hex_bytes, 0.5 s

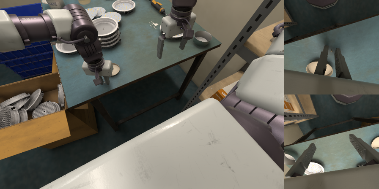R 122 368 417, 0 100 0, -89 0 -46, 104. L -179 507 343, 0 100 0, -100 0 6, 20. Camera 504, 0 87 49, 100 0 0

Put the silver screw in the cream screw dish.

800800800800800800000800800800800800800FFF
